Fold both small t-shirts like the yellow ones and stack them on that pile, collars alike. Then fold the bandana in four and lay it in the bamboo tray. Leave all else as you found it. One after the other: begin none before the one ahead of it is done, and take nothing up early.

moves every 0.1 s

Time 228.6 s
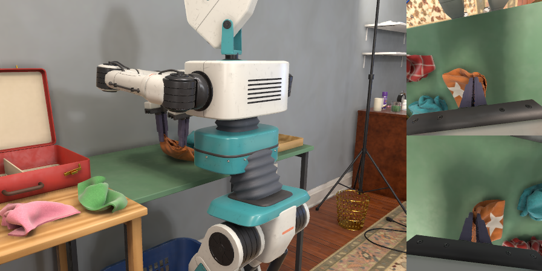C513 R459590623507600500573495568010e526519641 L480590602494598519427508433003e424519544

R510480511500500504500 L510483509503500500500
R509481510500500503500 L509482509503500500500
R509481510500500503500 L509482508502500500500
R508480509500500504500 L509482507503501500500
R508480508500500504500 L509481507503501500500
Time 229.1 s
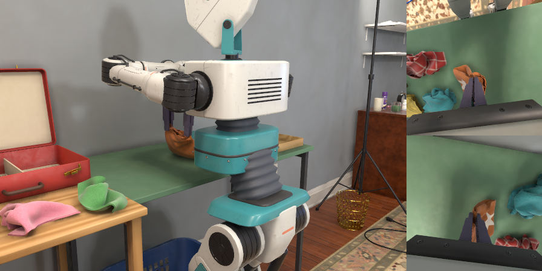C513 R463580628500600500573500568010e536514647 L485581606494597524426512433003e428514547

R508480508500500504500 L508481507503500500500
R508480508500500504500 L508481507
R509479508500500504500 L508482507502500499500
R509479509499500503500 L508481507503500499500
R509479509499500503500 L508481507503500499500
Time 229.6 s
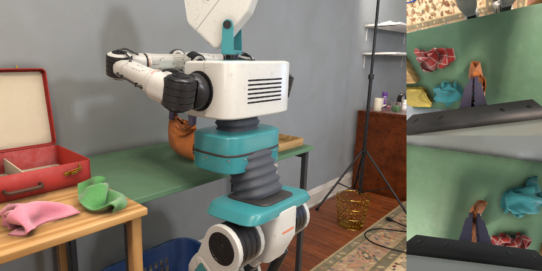C513 R468567633492600499573506568010e546510650 L490569611494595529426516434003e431509549

R509479508499500503500 L509481507503500500500
R508479507499500504500 L508480507503501500500
R506478506499500504500 L506480506503501499500
R505478505499500503500 L505480504503500499500
R503478503499500503500 L503479503503500499500
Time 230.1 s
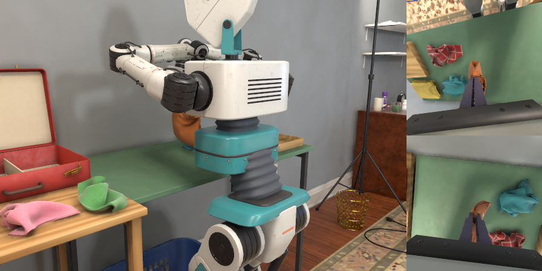C513 R472557636486599498573512568009e553507651 L493559613495594534426519435003e434504549

R502477502499500503500 L502479501502500500500
R500477501499500502500 L500479500
R500478500499500502500 L500478500501500500500
R500478499 L500477500
R500477500500500502500 L500477500501500500500
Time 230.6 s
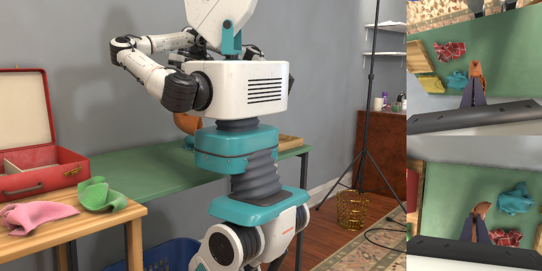C513 R472544637481598496572516568009e555502650 L493547614495593536426521436003e435498548

R499478500 L501479500501500500500
R500487500 L500487500501500500500
L500496500
hold
hold
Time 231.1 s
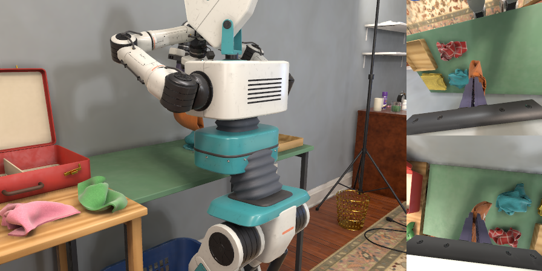C513 R472538637480598497572517568009e554500649 L493541614495593537426522436003e436496547

hold
hold
hold
hold
hold
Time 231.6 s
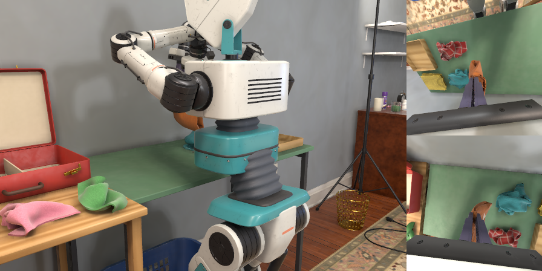C513 R472538637480598497572517568009e554500649 L493541614495593537426522436003e436496547

hold
B497500500
B486500500
B471500500
R502498498500500501500 B458500500
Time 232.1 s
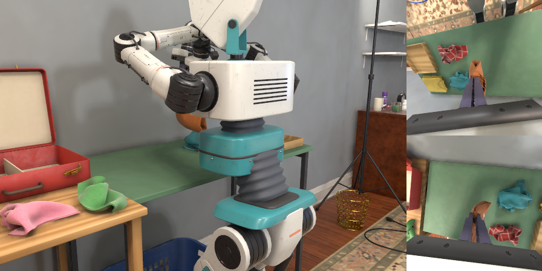C513 R478539631481598496572517568009e558500645 L499542608496593537426522436003e440496543

B452500500
B454500500
B465500501
B481500501
B496500498
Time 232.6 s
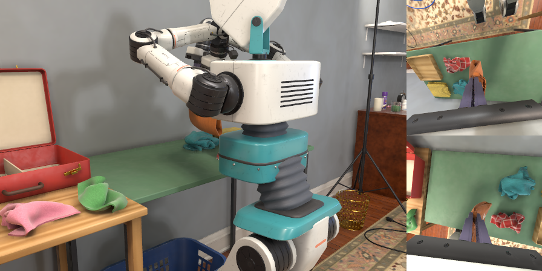C513 R491538617480598497572517568009e573500630 L512541594495592538426522436003e455496528

B503500493
B503500486
B501500479
B501500473
B502500467
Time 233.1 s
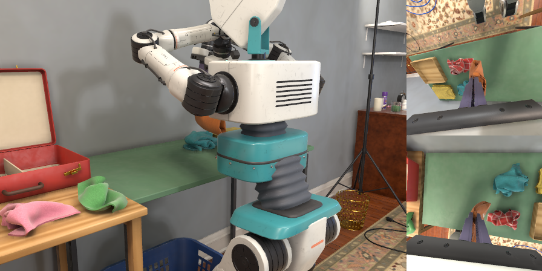C513 R497538622480598498576517563009e580500630 L517541598498593538423522441003e455496535

R500500501 B502500460
L501500500 B502500454
B502500449
B503500444
B504499439
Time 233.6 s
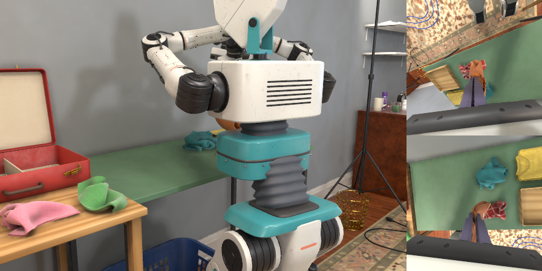C513 R517538632480598501586517549009e600500624 L532541604504593537413522456003e461496553

B504499434
R501500500 B504500430
B504500427
B504500424
L501500500 B504500421
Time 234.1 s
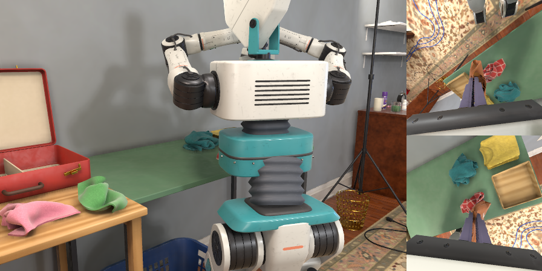C513 R550538639481598507596517524009e629500609 L558541608514593535404522481003e475496578

R501500500 B504500419
B505499417
B505499417
B505500416
B504500416
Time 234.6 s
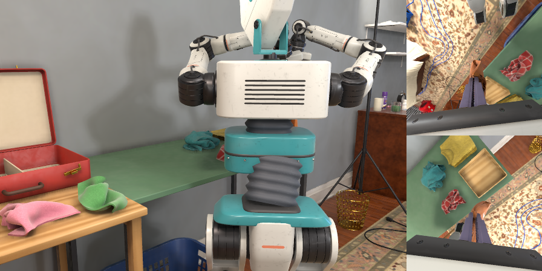C513 R594538635484598513598518490009e655500583 L590541603525593528404522515003e500496602

R500499500 B504500417
B505499419
B505499421
B504500423
B504500426
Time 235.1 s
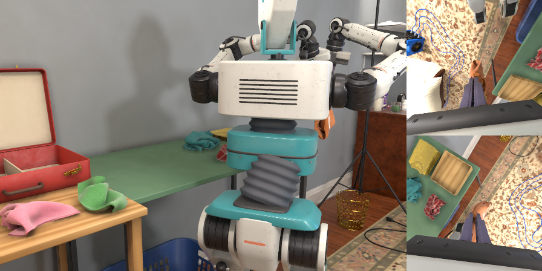C513 R629538619488598517590518461009e672500551 L616541590532593519412522543003e529496616

B504500429
B504500433
B503500437
R499500500 B503500442
B503500448
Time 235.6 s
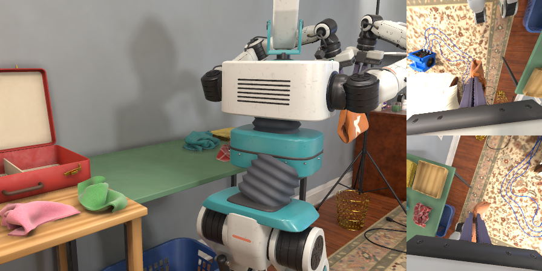C513 R652538599493598520578518440009e677500522 L632541574536593511425522563003e555496620

L500500501 B503500453
B502499459
B502499465
B502500471
R500500501 B501501477
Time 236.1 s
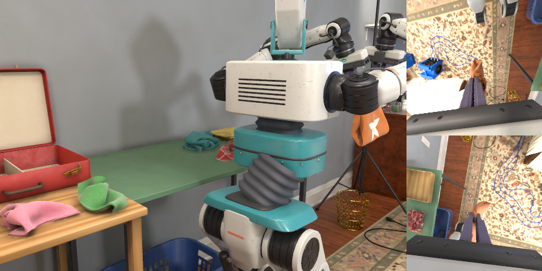C513 R663538586496598520569518430009e677500504 L640541564537593505435522572003e571496620

L499500501 B501500484
R499499501 B501500491
B502500497
B507500500
B516500501
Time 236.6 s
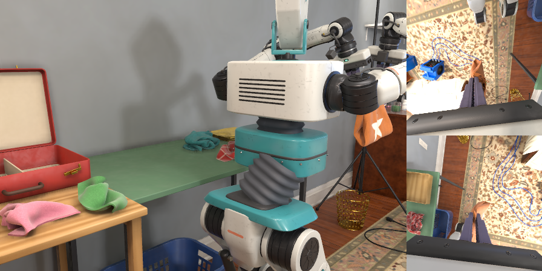C513 R665538585497598520568517428009e677500502 L642541563538593505436522574003e575496620

L501500501 B526500500
B535500500
B544500500
B551500500
B556500499
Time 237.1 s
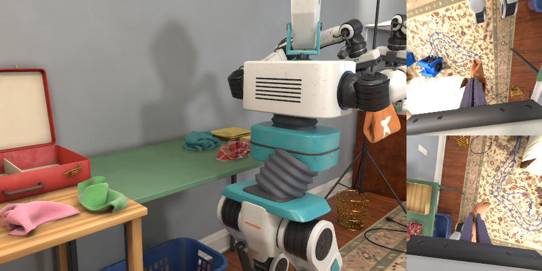C513 R679538599496598520568517428009e692500516 L656541577537593505436522574003e590496635

B561500500
B565500500
B567500500
B568500500
B567500500
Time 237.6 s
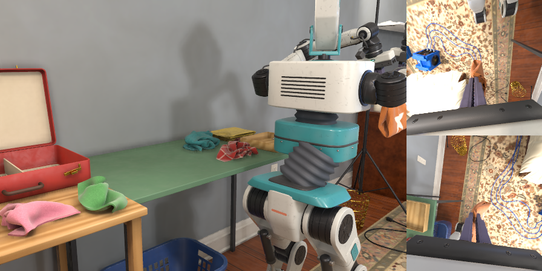C513 R705538623496598520567517428009e718500541 L682541602537593504436522574003e616496659

B565500500
B562500500
B557500500
B551500500
B544500500
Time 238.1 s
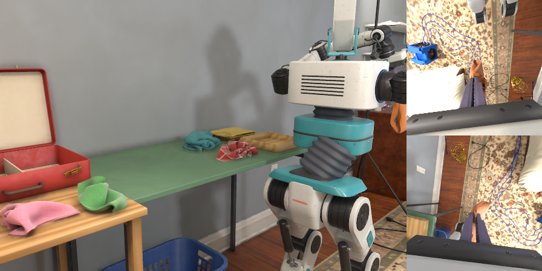C513 R731538648496598520567517428009e741500564 L708541627537593504436522574003e640496682

B536500499
B527500499
B518500500
B509500501
B502500502
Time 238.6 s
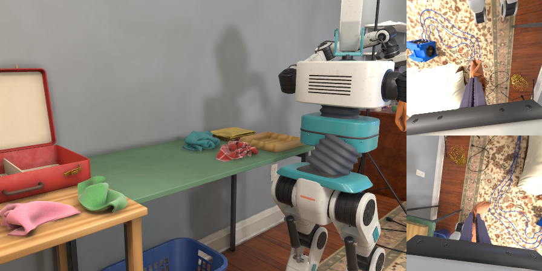C513 R739538656496598520568517428009e751500573 L716541634537593504436522574003e649496691

B500500507
B501500514
B502500522
R500501501 B503500529
R499500501 B504500535
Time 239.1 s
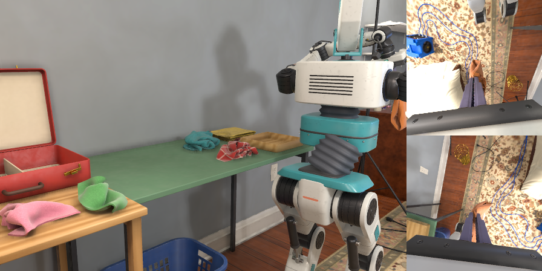C513 R734538664495598520573517434009e752500581 L713541641537593507431522569003e643496693

B504500541
L499500501 B505500546
B505500552
B505500558
B505500563
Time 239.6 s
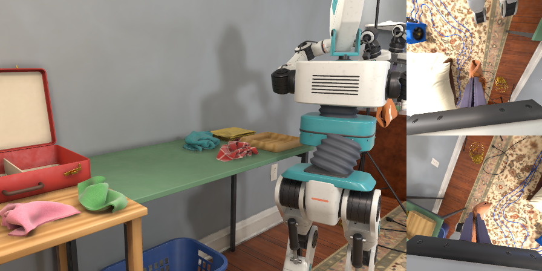C513 R719538685491598518584517449009e754500606 L703541659535593514419522554003e626496696

B506501567
B507501570
R499500501500499500500 B507500574
L500500500500499500500 B507500577
L500500500 B507501580
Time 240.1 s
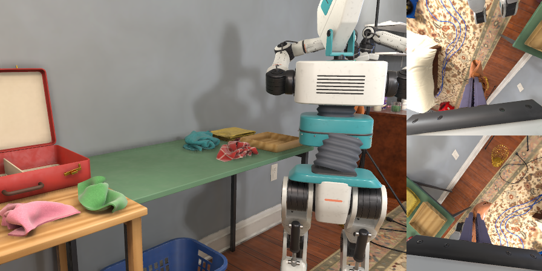C513 R692538710486598515595517475009e747500643 L684541679529593524407522529003e600496694

B507501581
B507500583
B507500583
B508501583
B508501583
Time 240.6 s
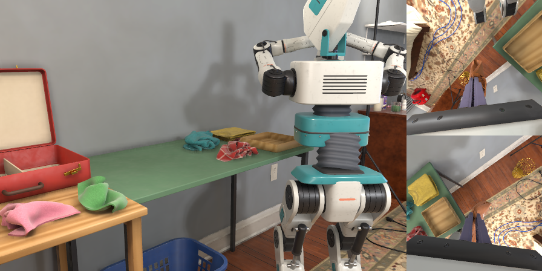C513 R654538727482598510598517506009e728500680 L656541696521593532403522498003e572496683

L499500500 B507501582
B507500581
B507500578
B507500575
B506501572
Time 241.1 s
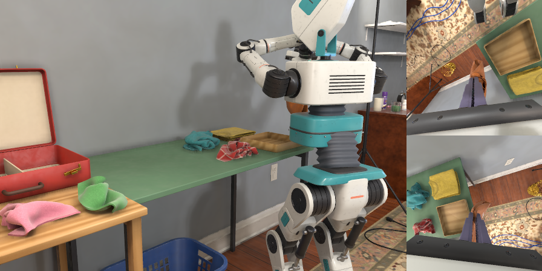C513 R615538731480598504592517535009e699500709 L626541702510593536407522469003e549496664

B506501569
B506500564
B505500559
B505500554
B505500549
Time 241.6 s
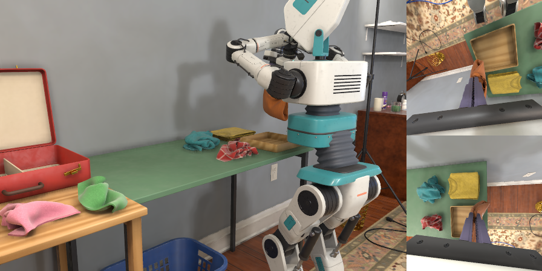C513 R586538727480598499582517555009e671500724 L603541700502593538417522449003e536496646

L501500500 B504500543
R501500500 B503501537
B503500531
R501499500 B502500524
B501500517
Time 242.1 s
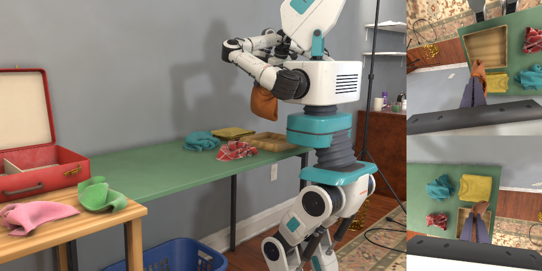C513 R571538722480598497575517564009e654500730 L592541698497593538423522440003e531496634

R501500501 L501500500 B501500510
B502500504
B506500501
B512500500
B512500500
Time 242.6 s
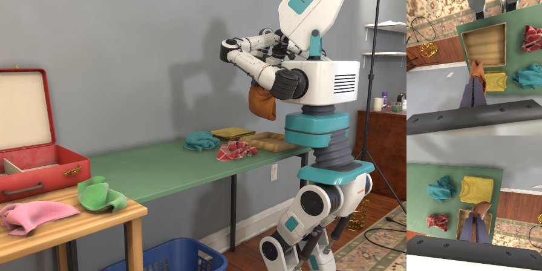C513 R567538723480598497574517565009e651500733 L588541700496593538424522438003e529496635

hold
R501499499 L501499499500501500500
hold
L500500500
hold
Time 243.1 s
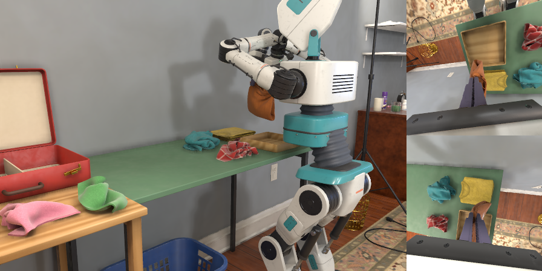C513 R567538724480598497574517565009e650500734 L587541700497593538424522439003e528496636

hold
hold
hold
hold
hold
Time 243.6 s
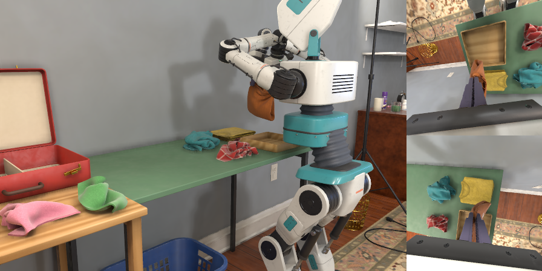C513 R567538724480598497574517565009e650500734 L587541700497593538424522439003e528496636

hold
hold
hold
hold
hold
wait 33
